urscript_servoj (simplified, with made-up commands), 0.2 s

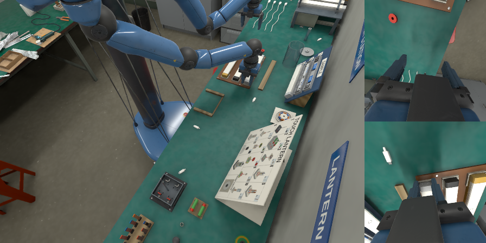R joints -47 42 46 0 -88 137, 485 212 32, 1 0 -100, -100 1 -1, 32. L joints 53 19 98 0 -114 -143, 359 587 106, 3 5 -100, -100 1 -3, 94. Torso joints 599. Base. Camera 670 -611 908, -36 42 -83, 86 49 -12
right: servoj([-0.8132, 0.7401, 0.7944, -0.0030, -1.5294, 2.3903])
right: rq_move(169)
left: servoj([0.9263, 0.3305, 1.7179, -0.0012, -1.9896, -2.5022])
left: rq_move(1)
set_torso([0.599])
set_base([0.000, 0.000, 0.0000])

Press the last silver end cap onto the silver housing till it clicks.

right: servoj([-0.8144, 0.7441, 0.7865, -0.0066, -1.5313, 2.3914])
right: rq_move(125)
set_base([0.000, 0.000, 0.0002])
